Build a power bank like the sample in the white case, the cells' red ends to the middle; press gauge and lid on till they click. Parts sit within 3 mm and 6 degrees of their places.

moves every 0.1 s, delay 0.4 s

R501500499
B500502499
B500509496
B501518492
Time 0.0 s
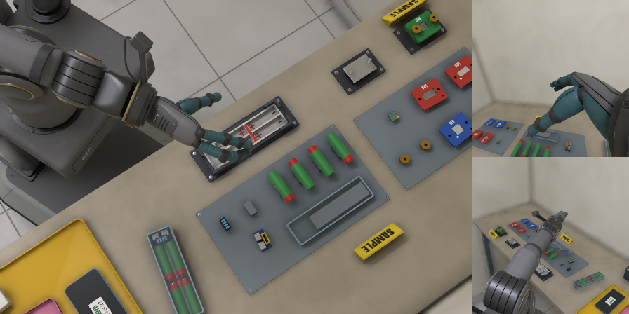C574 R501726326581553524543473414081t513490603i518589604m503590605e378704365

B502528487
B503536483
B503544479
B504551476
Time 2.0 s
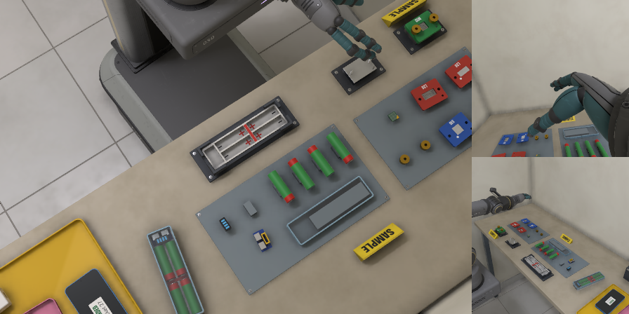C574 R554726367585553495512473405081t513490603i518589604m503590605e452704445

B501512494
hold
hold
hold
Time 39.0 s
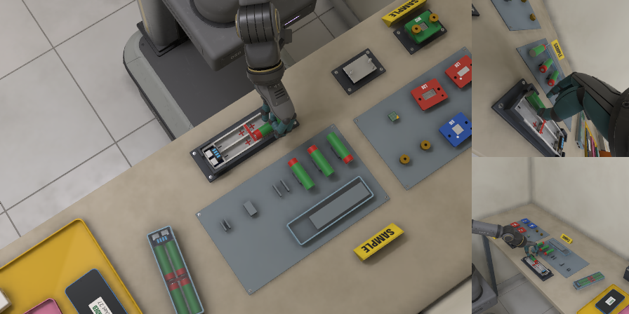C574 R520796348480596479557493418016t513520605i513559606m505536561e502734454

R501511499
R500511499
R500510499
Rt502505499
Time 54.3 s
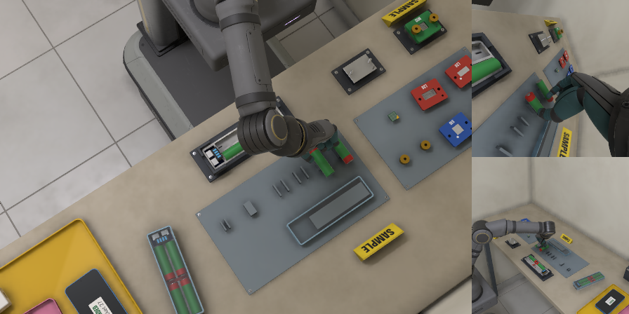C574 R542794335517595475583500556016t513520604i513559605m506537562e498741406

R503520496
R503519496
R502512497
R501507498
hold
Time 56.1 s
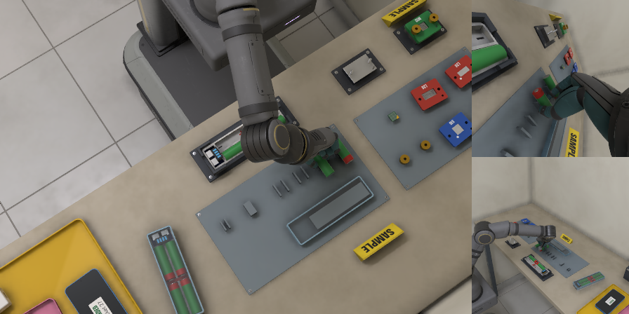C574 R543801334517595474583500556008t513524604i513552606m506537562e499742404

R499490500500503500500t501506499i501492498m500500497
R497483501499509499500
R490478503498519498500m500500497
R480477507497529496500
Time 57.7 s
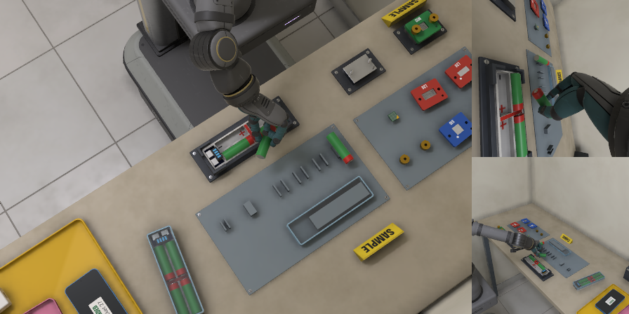C574 R516792340493591459592489461007t513524604i513551606m506537554e496732441

R488515503498519498500
hold
R498504500500504500500
hold
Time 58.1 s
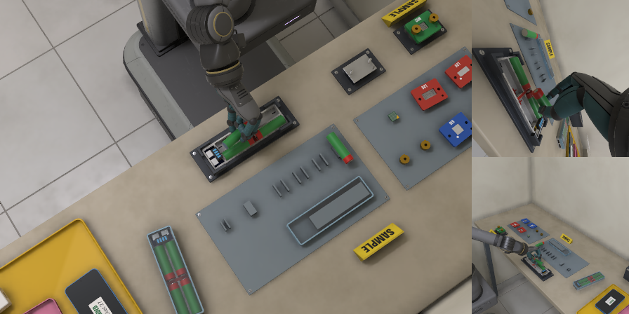C574 R503794344481590461563481425007t513524604i513551605m506537554e499735455

hold
hold
R500503499
R500505500
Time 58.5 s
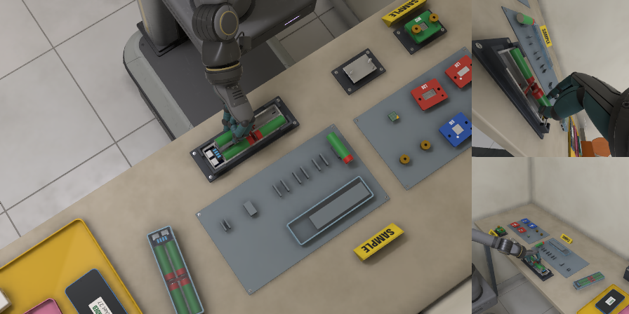C574 R501796344478590462556480420007t513524604i513551605m506537554e500735456

R501507500
R501506500
R501504499
hold
R501501500
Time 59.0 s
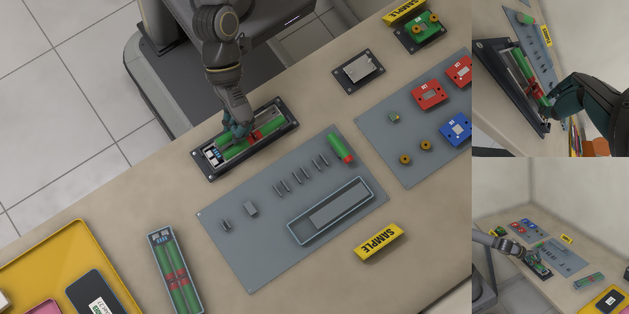C574 R501797344478590463556481420007t513524604i513551605m506537554e500735456

R501501500
R501501500501500498500
R500501499502500496500
R500501499
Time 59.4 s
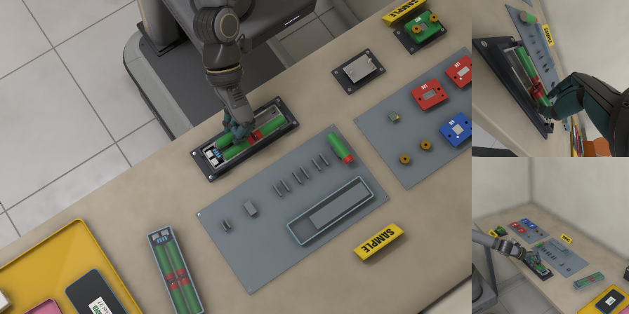C574 R501799344478590463556481420007t513524604i513551605m506537554e499735455

R500501499502500498500
hold
hold
hold
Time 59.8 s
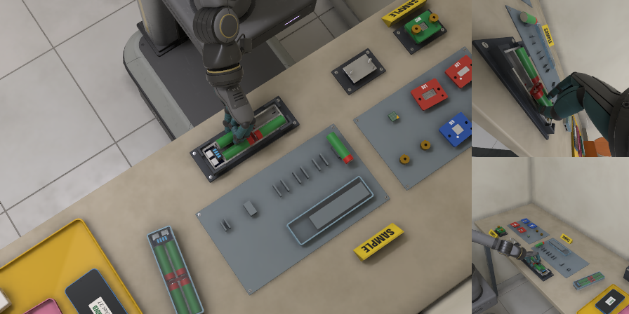C574 R502799345479591463556480420007t513524604i513550605m506537554e499734455

hold
Rt500504499i500497499
Rt501500500i500499500
Rt500499500i500501500
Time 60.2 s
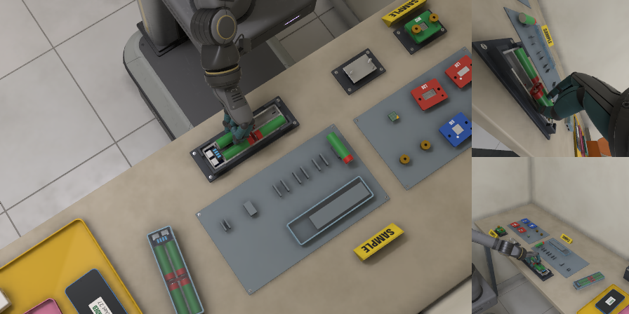C574 R502799345481592465556481419007t513524605i513550605m506537554e499734454

Rt500498500i500502500
Rt500498500i500503500
Rt500498500i500504500
Rt500496500i499510500m500499502
Rt500498500i499512500m500498503
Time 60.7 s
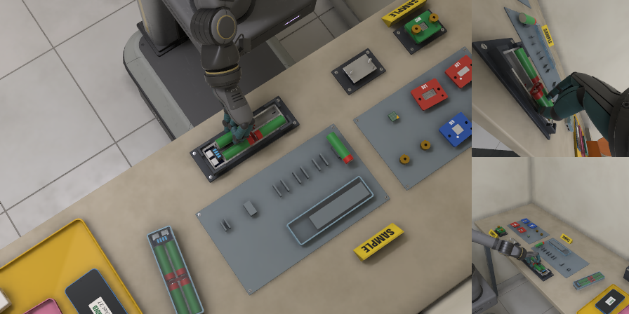C574 R502799345481592465556481419009t513522605i513550605m506537554e499734455

Rt500499500i499513501m499500506
Rt500501500i499512501
R501499498501500500500i499512502m500501504
R501496497504499500500i499512502m500500502
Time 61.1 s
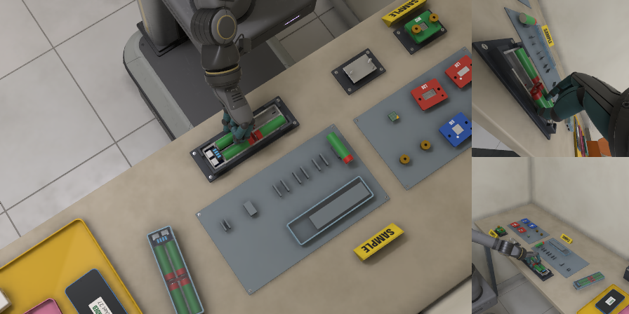C574 R502799345481592465556481419013t513519605i513552604m506537555e499734455

R501493495506499500500m500500502
R502490491509499500500i500502501
R504490488509499500500i501494500
R505494485509498499500
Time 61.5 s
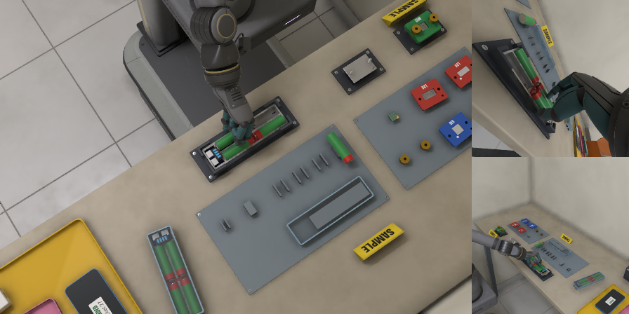C574 R502799345481592465556481419016t513519605i513558604m505537561e499734455

R505499486507499499500i500494499
R504503491505499500500
R502507495
R501510498
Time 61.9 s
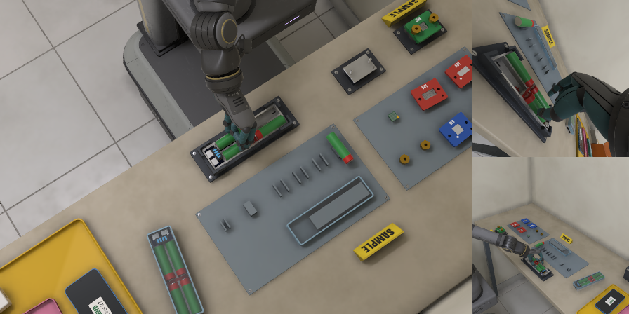C574 R503796343481594473557488419018t513520605i513563606m505536562e501734451

R500512498
R500511499
R500510499
R500510498
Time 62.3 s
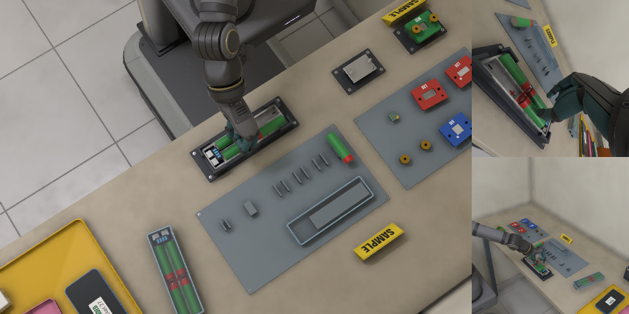C574 R504797340481596478558492419017t512519605i513559605m505536562e500733445

R500508497t503501500
R501501497t505504500
R501495498t505506499
R500488498t506507499
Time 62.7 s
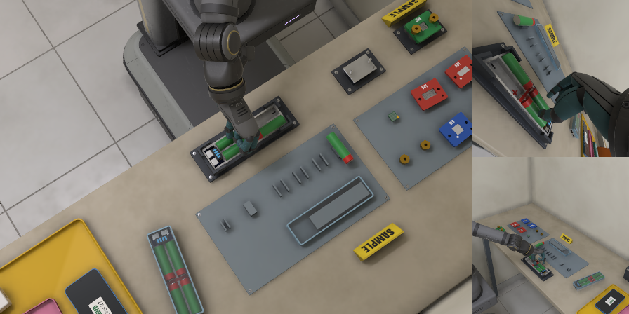C574 R504798341481596478558493419017t510518604i513559605m505536562e500733445

R500486499t505508499
R500489499
Rt499500500
Rt498498501
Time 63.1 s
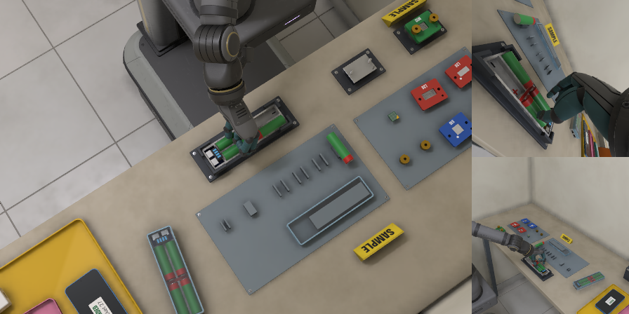C574 R504797340481596478558493419018t513517604i513559605m505536562e500733445

hold
Rt498498500
R502499500500499500500i500501500
R508495500500494500500t499499500
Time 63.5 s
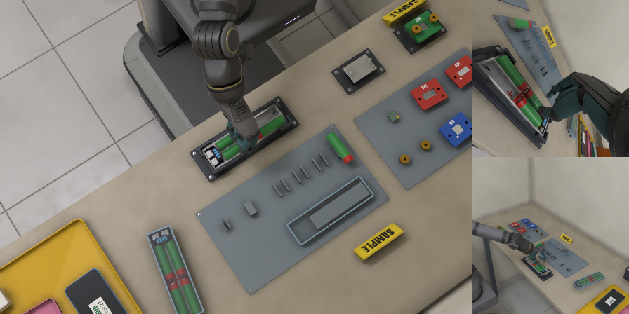C574 R504795340482596478558492419014t514522604i513559605m505536562e500733446

R516491500500487500500
R525491500500477501500
R533493501500469502500i500499500
R537497501499463502500
R540499501500461502500
R540500501499460502500
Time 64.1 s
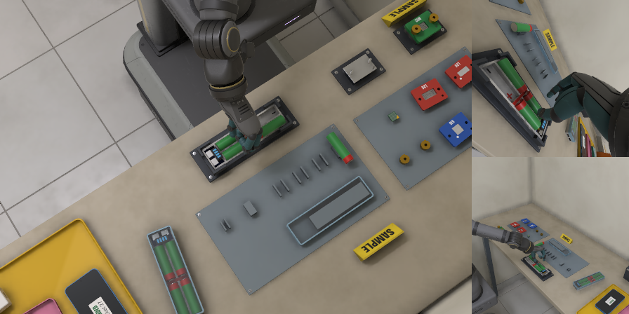C574 R506793340483596477562492422017t513519604i513560605m505536562e500733446

R541500501500460502500
R541500501500460502500
R541500500500460502500
R540500500500460502500
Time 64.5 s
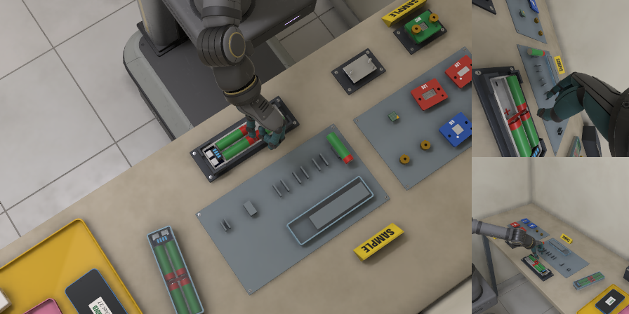C574 R518792341491595471588494453016t513519605i513559605m505537562e497732439

R540500500500460502500
R541501500500460502500e499510457
R540502500500461502500
R535504499500465502500
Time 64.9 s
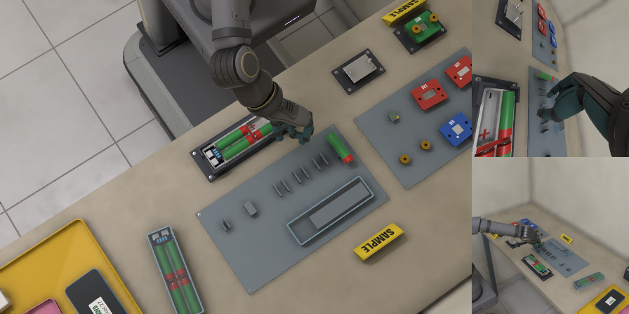C574 R530792341500595469599496490016t513519605i513559605m505537562e496733432

R528506498500472501500
R518506498500482501500
R509504499500490500500
hold
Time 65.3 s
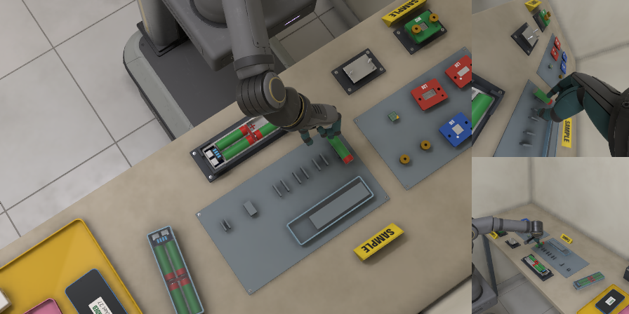C574 R543792341511595472594499533016t513519605i513559605m505537562e497735418

hold
hold
R501508498
R503515496
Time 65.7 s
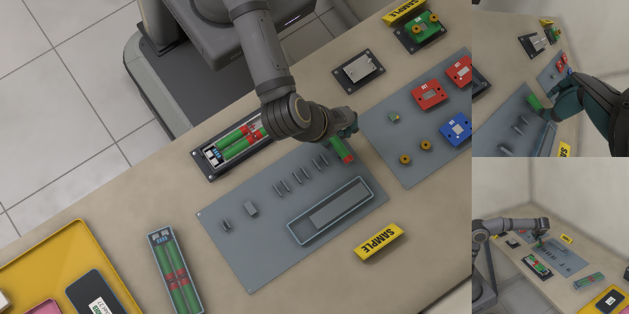C574 R551794341516595475583500556016t513519605i513559605m505537562e498739409

R504520495
R503519496
R502513497
hold
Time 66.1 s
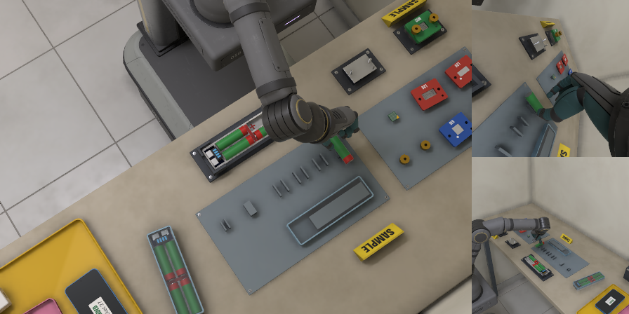C574 R551795341517595475582500557016t513519605i513559605m505537562e498740408

hold
hold
hold
R500500500t500505500i500495500
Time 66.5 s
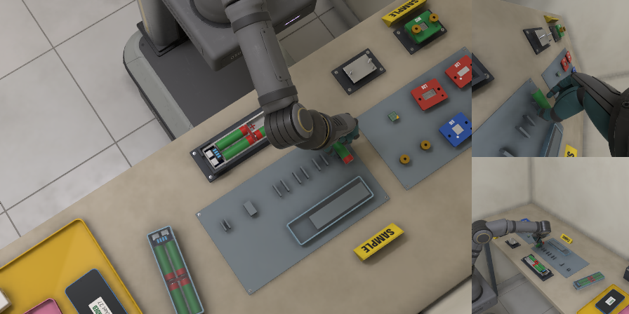C574 R552800340517595475582500557016t513519605i513559605m505537562e498741406

hold
Rt500505500i500495500
Rt500505500i500495500
Rt500504500i500495500
Rt500499500i500495500
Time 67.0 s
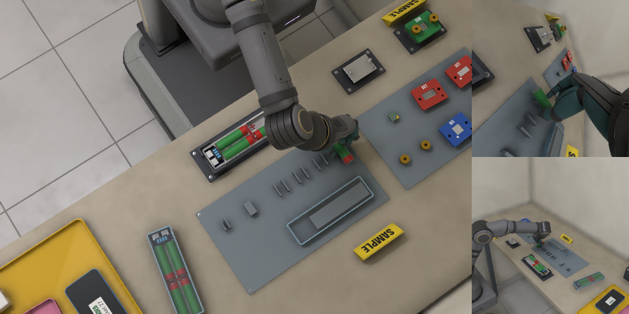C574 R552801340517595475582500557014t513521605i513558605m505537562e498741406

Rt500503499i500497499
Rt501507498i501494498m500500498
Rt501509498m500500497
R499498499t501509498i501493498
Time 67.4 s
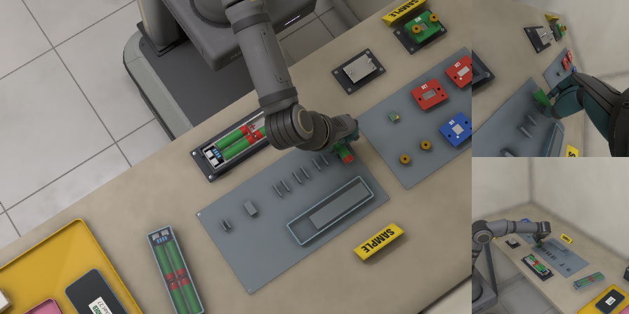C574 R552801340517595475582500557008t513524605i513553606m505537562e498741406

R499493500500503500500m500500497
R499486500500507499500m500500497
R495480502500515498500
R487477506501525496500
R477479510501533495500m500500497
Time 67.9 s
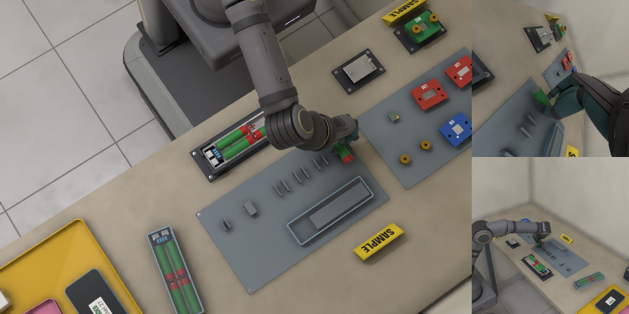C574 R552801340517595475582500557006t513525605i513552605m505537560e498741406

R470485513502538494500
R466491515502540494500
R464496515502541493500
R463498516502541494500
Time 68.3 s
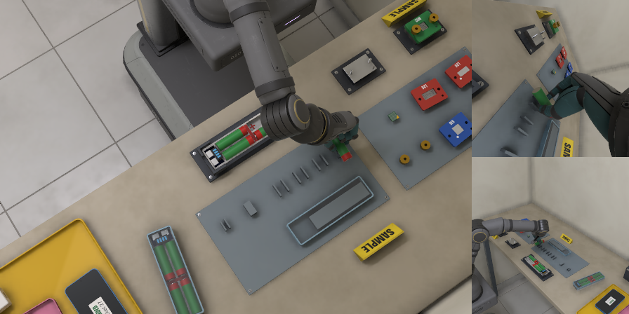C574 R551796340515595473589499546006t513526605i513552605m505537557e497738411

R463499515502542494500
R463500515502541494500
R463500515501541494500
R464501515501541494500
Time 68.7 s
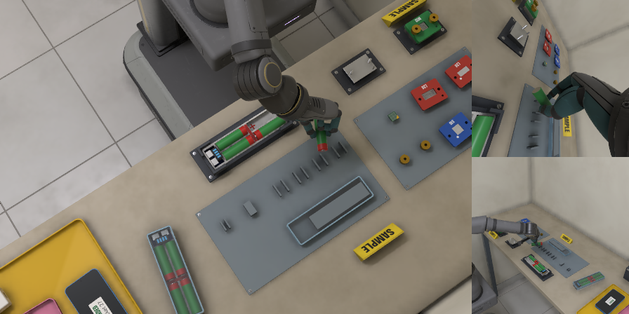C574 R539792345508595470600491499006t513526605i513552605m505537554e497732434

R464502515502541494500e521514547
R468507512502539494500
R476514509502534495500
R485516505501526497500
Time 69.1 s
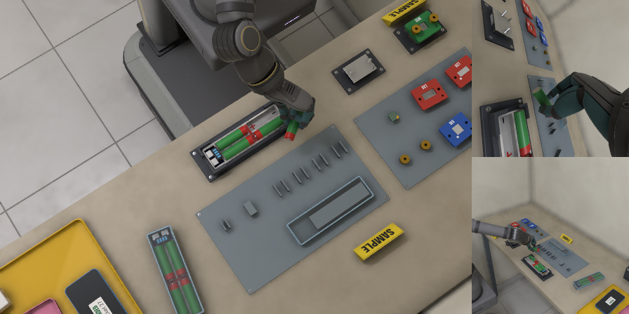C574 R527792350501595469588485456006t513526605i513552605m505537554e500734452

R492512502
R497506501500507499500
hold
hold
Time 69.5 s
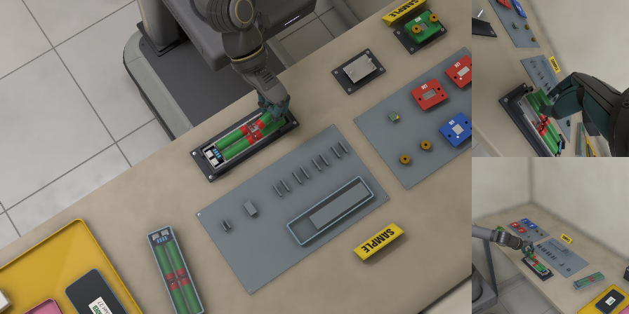C574 R518793354495596472565481426006t513526605i513552605m505537554e505737461

hold
R500503500
R500505501501498499500
R500507501
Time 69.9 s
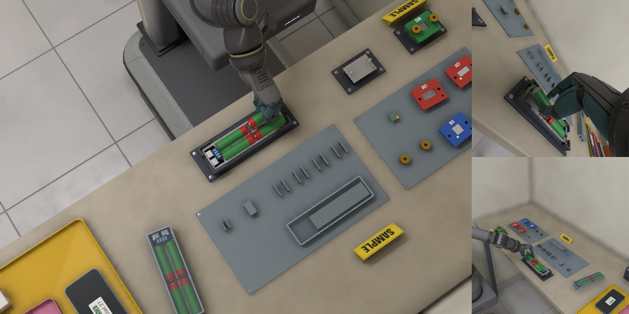C574 R516796354493596473554480418006t513526605i513552605m505537554e507738463

R500506500
hold
R499502499
R499501499
R498501499
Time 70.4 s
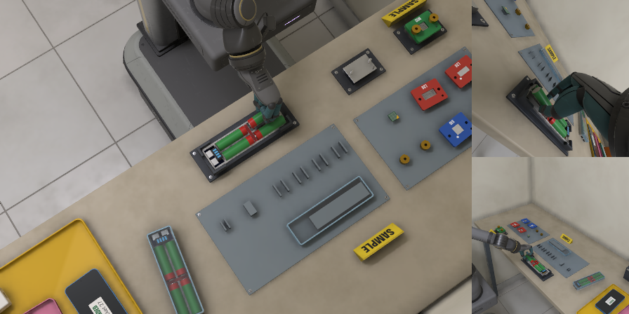C574 R516798355494596473555480419006t513526605i513552605m505537554e506738463

R499502499499500502500
R500502499497500504500
hold
hold
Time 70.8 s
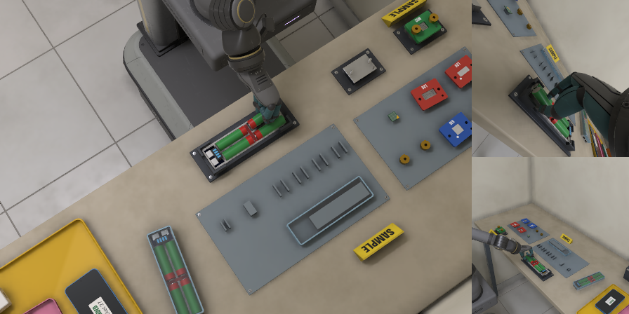C574 R516799355495596473555480419006t513526605i513552605m505537554e506738462

hold
hold
Rt500506499i501495499
Rt500502500i500498500
